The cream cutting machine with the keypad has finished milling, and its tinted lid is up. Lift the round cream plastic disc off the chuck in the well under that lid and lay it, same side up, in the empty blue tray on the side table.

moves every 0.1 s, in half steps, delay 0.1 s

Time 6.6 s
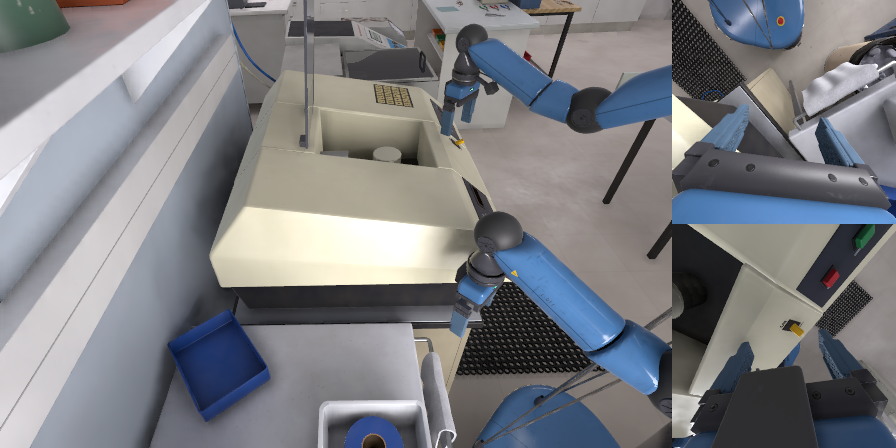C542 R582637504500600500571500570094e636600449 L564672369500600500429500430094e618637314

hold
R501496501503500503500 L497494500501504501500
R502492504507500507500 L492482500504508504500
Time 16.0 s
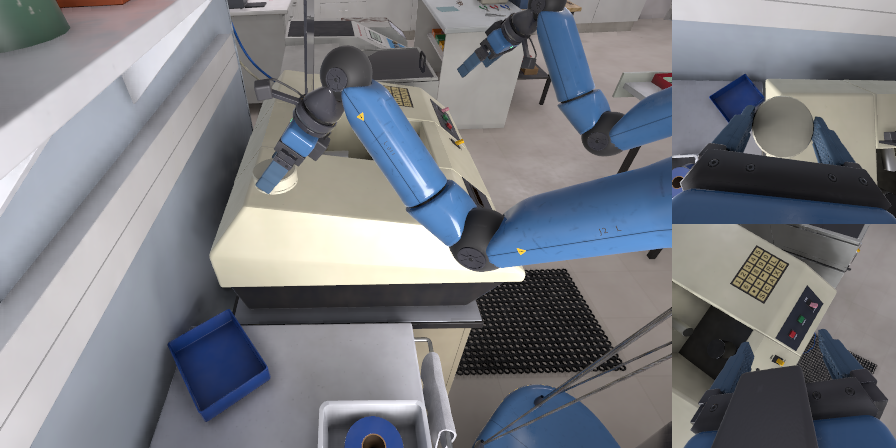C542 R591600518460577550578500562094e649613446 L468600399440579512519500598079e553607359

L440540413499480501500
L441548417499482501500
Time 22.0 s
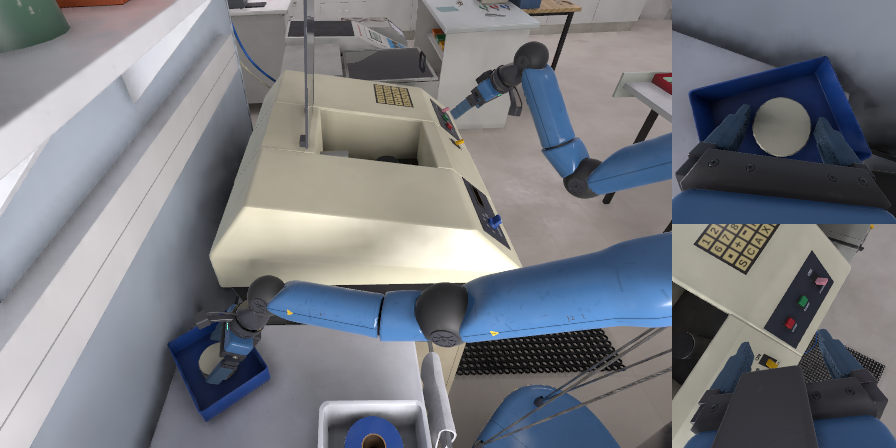C542 R591630518460577550578500562094e649643446 L428689358439579491485500599090e540630342

L518428504
L527424504
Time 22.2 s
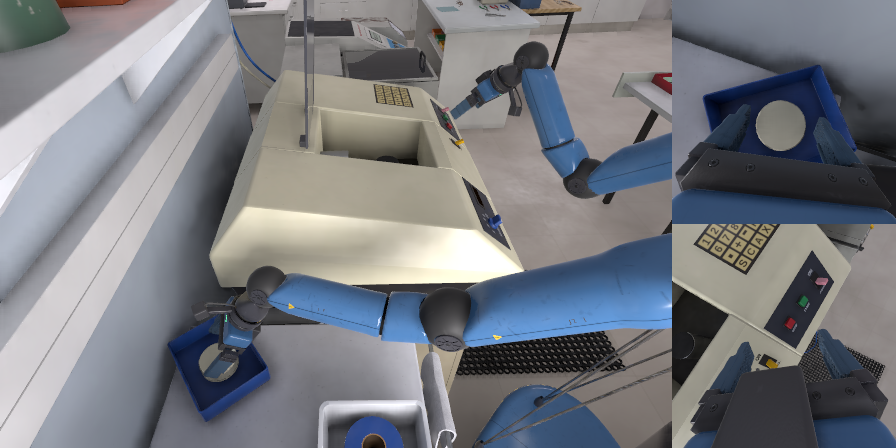C542 R591630518460577550578500562094e649643446 L430682359439579491485500599090e542633341

L533426503
L534434505
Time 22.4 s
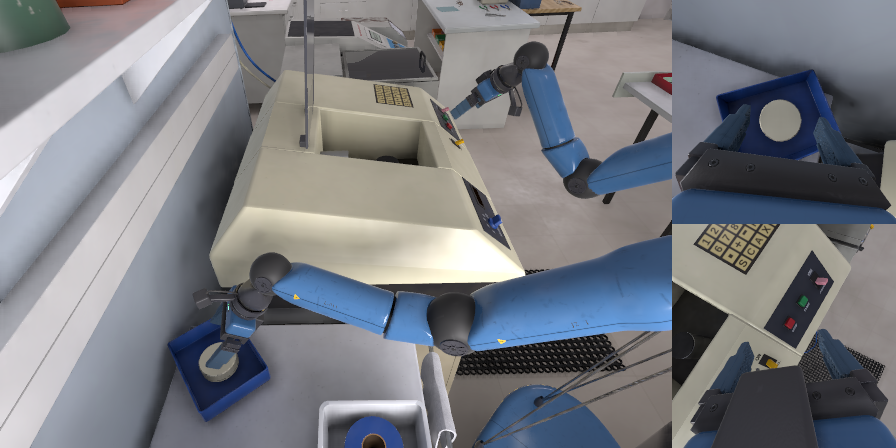C542 R591630518460577550578500562094e649643446 L433673359439579491485500599090e544636341

L527452504
L516470501
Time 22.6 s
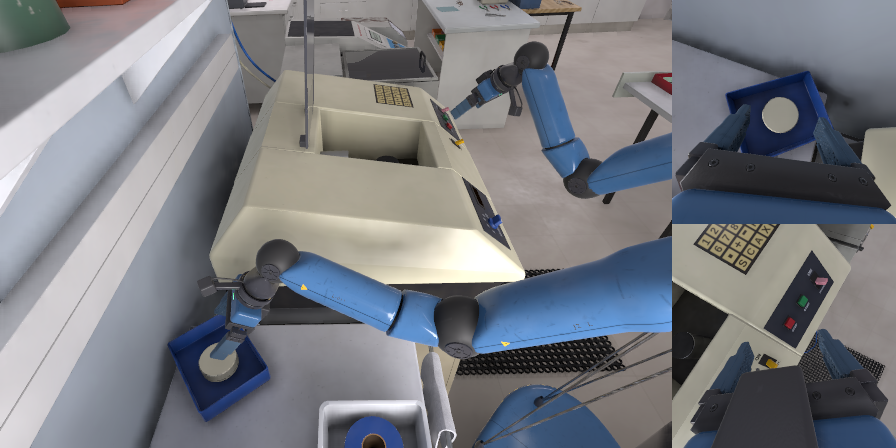C542 R591630518460577550578500562094e649643446 L436668359439579491485500599090e546638341

L507486501
hold
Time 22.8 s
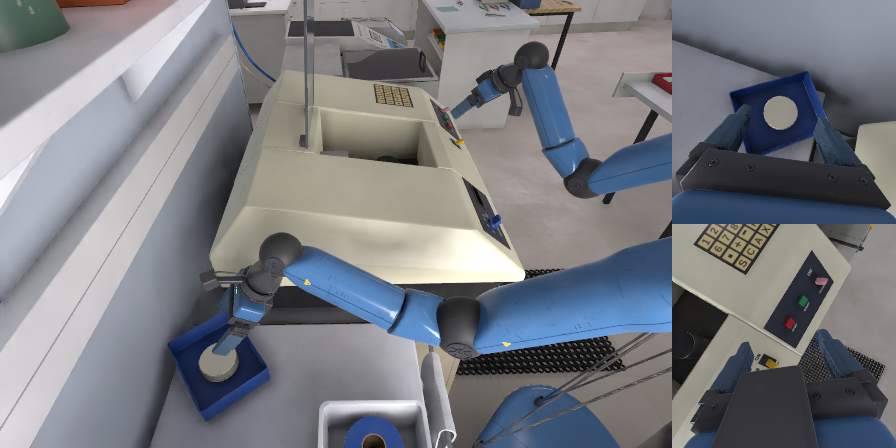C542 R591630518460577550578500562094e649643446 L438664360439579491485500599090e547639341

hold
hold
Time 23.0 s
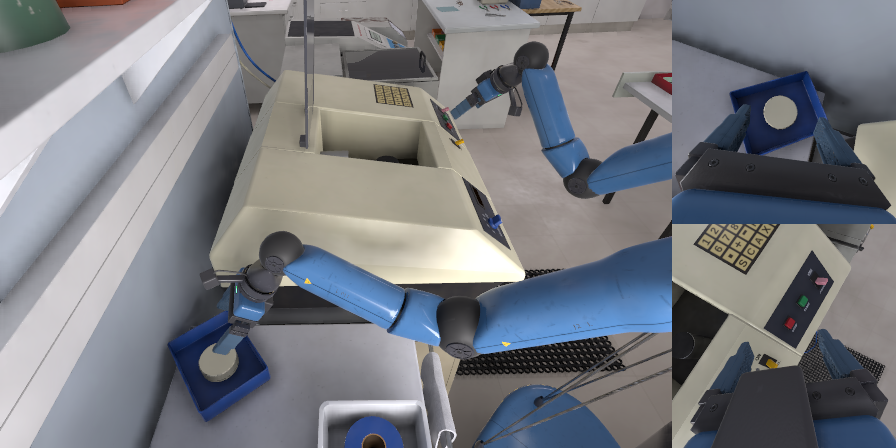C542 R591630518460577550578500562094e649643446 L438664360439579491485500599090e547639342

hold
hold
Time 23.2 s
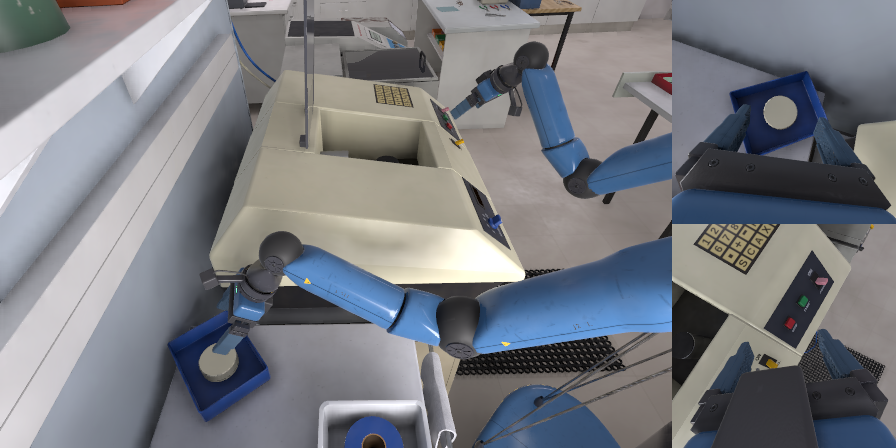C542 R591630518460577550578500562094e649643446 L438664360439579491485500599090e547639342

hold
hold
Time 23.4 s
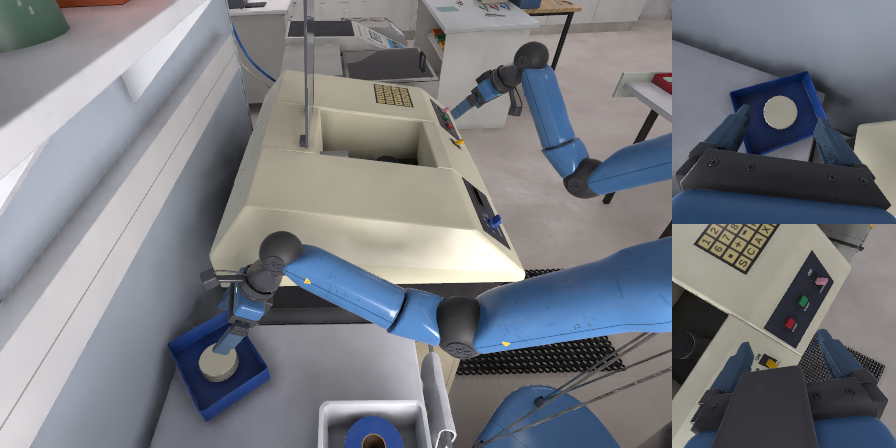C542 R591630518460577550578500562094e649643446 L438664360439579491485500599090e547639342

hold
hold
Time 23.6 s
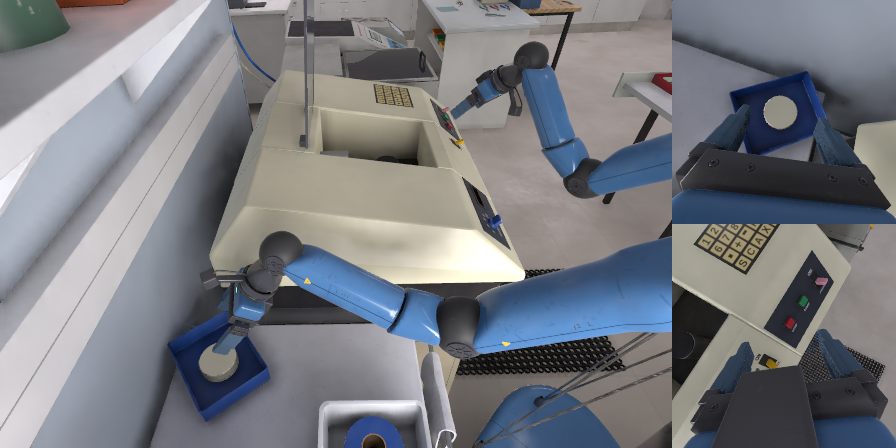C542 R591630518460577550578500562094e649643446 L438664360439579491485500599090e547639342

done
